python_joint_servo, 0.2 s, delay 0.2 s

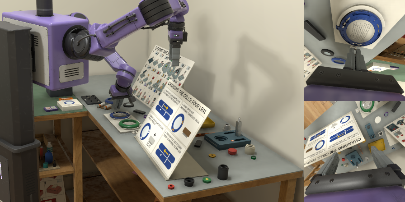R joints 165 58 24 115 90 99 -134, 431 -322 337, 0 0 -100, 68 73 0, 94. L joints 91 -3 55 84 53 100 -51, 448 32 48, 16 47 -87, -94 33 0, 7. Torso joints 789. Base. Camera -912 -1469 742, 69 65 -31, 69 -72 4
right.servo_j([2.874, 1.017, 0.419, 2.002, 1.568, 1.731, -2.339])
right.gripper.move(0.094)
left.servo_j([1.594, -0.045, 0.967, 1.468, 0.920, 1.752, -0.895])
left.gripper.move(0.007)
torso.move(0.789)
base.move(0.000, 0.000, 0.000)

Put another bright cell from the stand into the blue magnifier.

left.servo_j([1.565, -0.056, 0.956, 1.440, 0.910, 1.734, -0.888])
left.gripper.move(0.005)
